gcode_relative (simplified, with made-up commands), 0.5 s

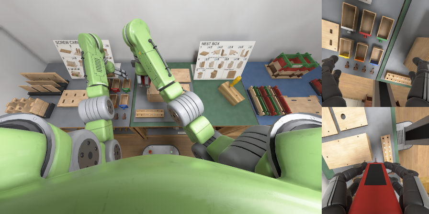R 477 81 305, -1 -2 -100, -99 17 1, 35, tips 18 -24 146, 18 26 146, -18 26 146, -18 -25 145. L 552 313 223, 1 0 -100, 26 -96 0, 126, tips 19 89 137, 18 -89 137, -18 -89 137, -18 89 137. Base. Head 0 65. Camera 95 2 790, 42 0 -91, 0 -100 0

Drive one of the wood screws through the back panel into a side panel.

T1 G91 G1 X53.5 Y16.1 Z-0.6 A0.0 B0.0 C0.0 S19.9
